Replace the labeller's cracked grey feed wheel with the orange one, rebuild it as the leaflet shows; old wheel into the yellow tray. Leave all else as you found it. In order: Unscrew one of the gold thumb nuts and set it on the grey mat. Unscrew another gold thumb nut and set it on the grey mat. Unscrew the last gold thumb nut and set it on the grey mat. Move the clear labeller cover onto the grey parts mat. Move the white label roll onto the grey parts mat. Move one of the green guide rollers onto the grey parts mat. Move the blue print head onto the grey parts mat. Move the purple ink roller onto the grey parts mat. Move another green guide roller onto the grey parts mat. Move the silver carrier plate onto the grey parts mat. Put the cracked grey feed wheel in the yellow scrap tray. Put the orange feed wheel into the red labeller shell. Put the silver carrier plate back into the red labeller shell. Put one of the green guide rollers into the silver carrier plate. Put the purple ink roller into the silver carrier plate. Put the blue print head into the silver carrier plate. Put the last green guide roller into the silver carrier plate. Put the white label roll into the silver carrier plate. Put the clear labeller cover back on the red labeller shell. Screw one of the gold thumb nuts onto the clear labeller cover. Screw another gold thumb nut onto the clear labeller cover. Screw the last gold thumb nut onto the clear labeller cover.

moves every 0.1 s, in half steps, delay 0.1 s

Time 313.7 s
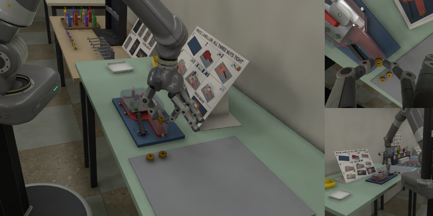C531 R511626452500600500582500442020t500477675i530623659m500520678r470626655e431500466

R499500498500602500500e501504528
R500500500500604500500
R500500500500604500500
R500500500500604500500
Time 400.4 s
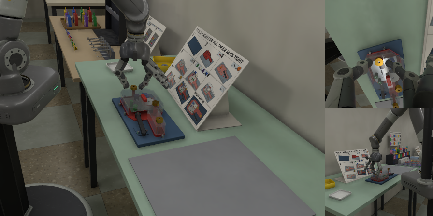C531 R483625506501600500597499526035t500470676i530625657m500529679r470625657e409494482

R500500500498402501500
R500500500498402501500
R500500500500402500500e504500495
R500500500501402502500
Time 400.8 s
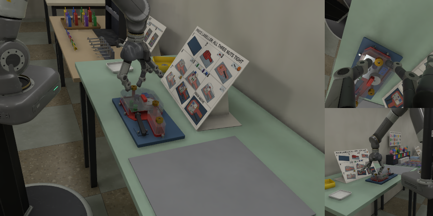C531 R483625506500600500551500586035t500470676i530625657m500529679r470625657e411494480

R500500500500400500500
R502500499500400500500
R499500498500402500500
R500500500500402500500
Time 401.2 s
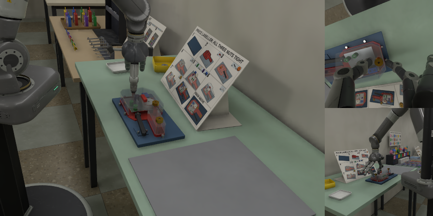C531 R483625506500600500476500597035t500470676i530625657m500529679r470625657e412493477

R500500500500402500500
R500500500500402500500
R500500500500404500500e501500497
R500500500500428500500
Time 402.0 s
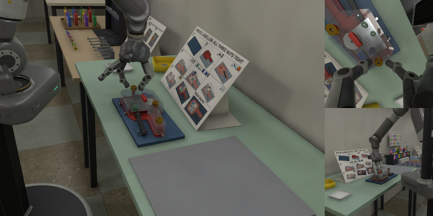C531 R483625506500600500402500522035t500470676i530625657m500529679r470625657e413494475

R498500501500478500500
R500498500500478500500
R500498500500478500500
R500500500500478500500
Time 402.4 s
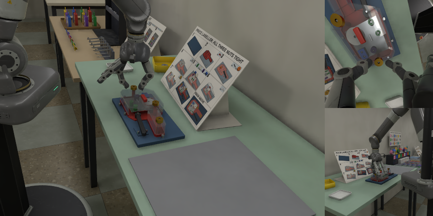C531 R483625506500600500400500505035t500470676i530625657m500529679r470625657e413493475

R499502498500478500500e507500486
R500500500500486500500
hold
hold
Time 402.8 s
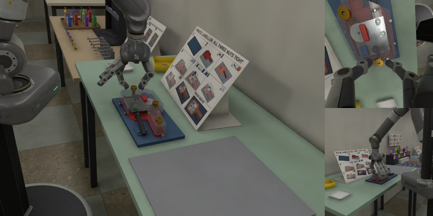C531 R483625506500600500400500492035t500470676i530625657m500529679r470625657e414493473

hold
R499502498t500504500m500495500
Rt500505500m500494500
R500502500t500505500m500494500
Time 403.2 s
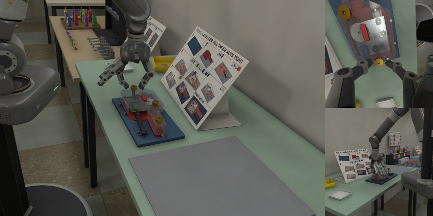C531 R483625506500600500400500492032t500471676i530625657m500527679r470625657e414493473

R500502500t500505500m500494500
Rt500505500m500495500
Rt500503499i500499501m500495498r500499501
Rt500505498i500494505m500491496r500496503
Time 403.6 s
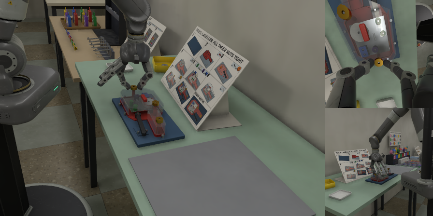C531 R483625506500600500400500492022t500476676i530625657m500521679r470625657e414494473

Rt500508496i500493506m500486494r500493506
Rt500508497i500493506r500493506
Rt500509497i500492506r500492506
Ri500492506r500492506
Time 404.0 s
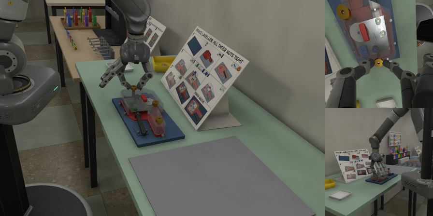C531 R483626506500600500400500492020t500477675i530617663m500520678r470617663e414494473

Ri500492506r500492506
Ri500506496r500506496
Ri500506496r500506496
Ri500505497r500503497
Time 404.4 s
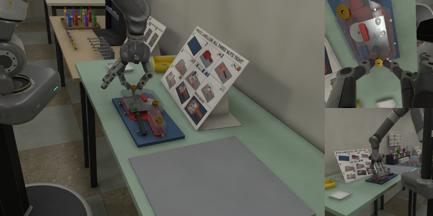C531 R483626506500600500400500492020t500477675i530617664m500520678r470617664e414494473

Ri500502498r500502498
Ri500502498
Ri500504497r500505496
Ri500505496r500505496
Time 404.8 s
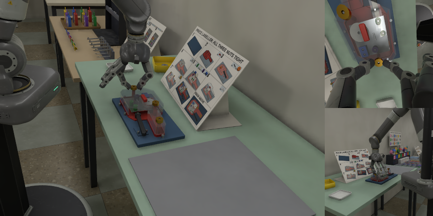C531 R483626506500600500400500492020t500477675i530619662m500520678r470619662e414494473

hold
hold
hold
R500498500500542500500i500504496r500504496
R500498500500584500500
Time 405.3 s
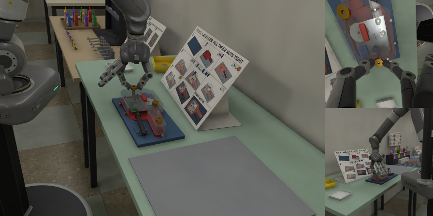C531 R483626506500600500400500497020t500477675i530623659m500520678r470622659e414494473

R500500500500598500500i500503497
R500500500500598500500i500503497
R500498500500596500500
R500498500500596500500
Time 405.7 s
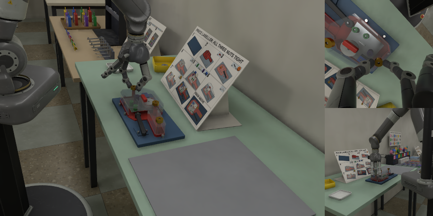C531 R483626506500600500425500566020t500477675i530624658m500520678r470626655e414494475

R500498500500598500500
R500498500500598500500
R500498500500596500500
R500498500500596500500
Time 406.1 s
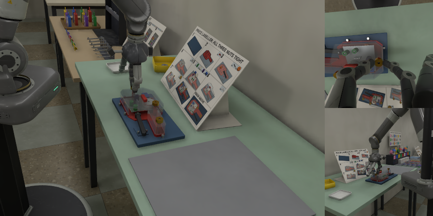C531 R483626506500600500491500600020t500477675i530624658m500520678r470626655e413494476

R500498500500598500500
R500498500500596500500
R500498500500596500500
R500498500500596500500e493500514
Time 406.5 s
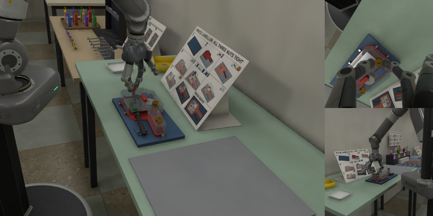C531 R483626506500600500562500579020t500477675i530624658m500520678r470626655e412494478

R500498500500598500500
R500498500500596500500
R500498500500596500500
R500498500499598498500
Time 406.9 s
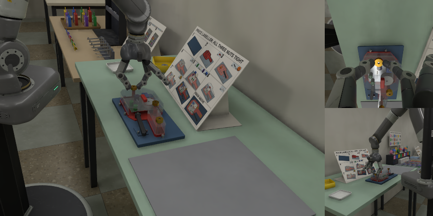C531 R483626506499600500599501515020t500477675i530624658m500520678r470626655e411494481

R500498500499600498500
R500498500500600500500
R500498500500602500500e491502515
R500498500500602500500
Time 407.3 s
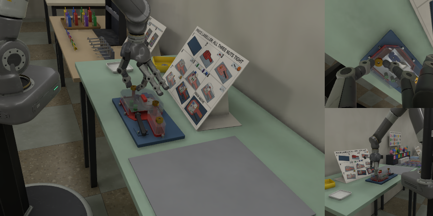C531 R483626506500600500580500441020t500477675i530624658m500520678r470626655e410494484

R497498499500602500500
R499498498500602500500
R500498500500600500500
R500498500500602500500e488504525
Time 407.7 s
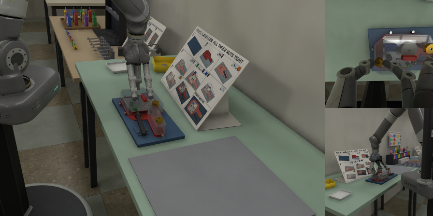C531 R483626506500600500513500401020t500477675i530624658m500520678r470626655e408495487

R500498500499604498500
R498500501497606499500
R498498501500606500500
R500498500500598500500
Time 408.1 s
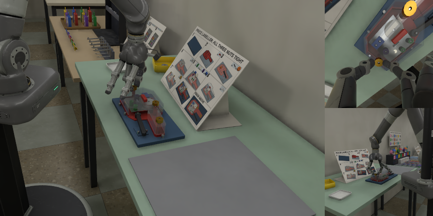C531 R483626506500600500437500423020t500477675i530624658m500520678r470626655e405496493

R500498500500560500500
hold
R500498500500502500500
hold
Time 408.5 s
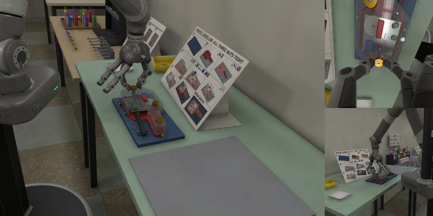C531 R483626506500600500413500451020t500477675i530624658m500520678r470626655e405497496

hold
Ri500501499r500499501
Rt500505498m500492497
hold
R500498500500506500500
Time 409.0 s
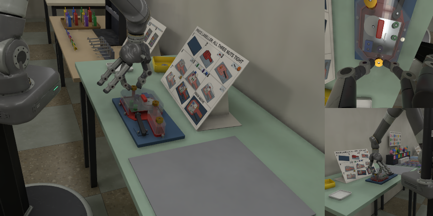C531 R483626506500600500413500451021t500477675i530623659m500521678r470625656e405497496

R500498500500538500500i500501499
R498498501500572500500
R498500501500586500500e478524558
R499500498500586500500e470542589
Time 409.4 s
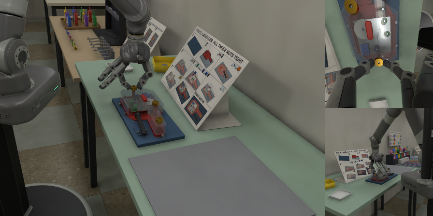C531 R483626506500600500400500495021t500477675i530622659m500521678r470625656e402500503

R500500500500570500500e473542580
R500500500500554500500e483536559
R499502498499548503500e484550570
R500502500500542500500e480564582
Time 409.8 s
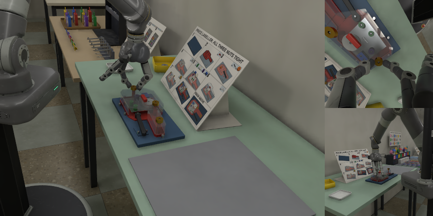C531 R483625506500600500409500541020t500477675i530622659m500520677r470625656e397510520

R500502500500524500500e487546554
R499502498
hold
hold
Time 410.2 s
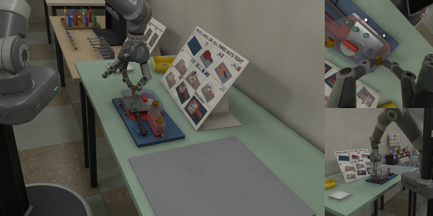C531 R483625507500600500414500551020t500477675i530622659m500520677r470625656e395516526

Rt500504499i500501499m500494498
Rt500501500m500498500
Rt500499500i500501500m500501500
Rt500498500i500501499m500502500
Rt500496500m500504500
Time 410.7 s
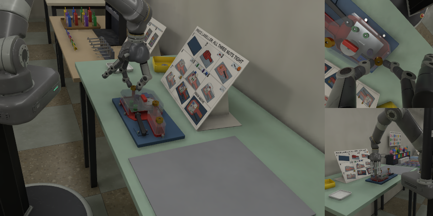C531 R483625507500600500414500551022t500476675i530621660m500521678r470625656e395516526

Rt500496500m500504500
Rt500496500i500500501
Ri500501499m500503500
Ri500502499
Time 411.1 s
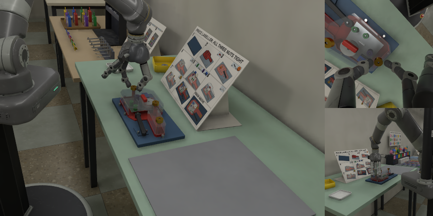C531 R483626506500600500414500551030t500472675i530622659m500525678r470625656e395516526

Rt500499500i500502498m500502500
hold
Rt500499500
Ri500501499
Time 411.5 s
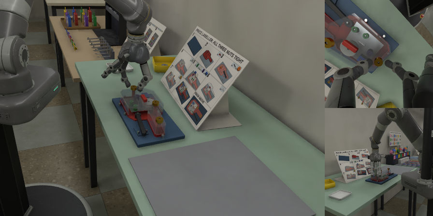C531 R483626506500600500414500551034t500470675i530624657m500527678r470625656e395516526

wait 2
R500488500e493502504
R500476500e487504506
R500472500e487504506
R500474500e490504507
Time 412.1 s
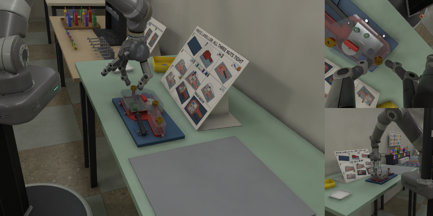C531 R483622507500600500414500551034t500470675i530624657m500527678r470625656e393516527

hold
R500496500
hold
hold
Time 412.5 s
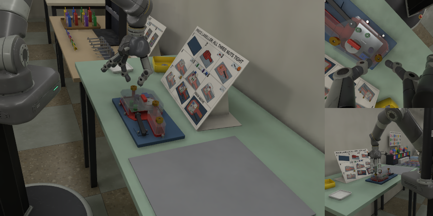C531 R483619507500600500414500551034t500470675i530624657m500527678r470625656e393517528

R499482498t500495500m500505500e493508507
R501462497t500487500m500513500e485514514
R503442498e485516517
R507426496e490518518
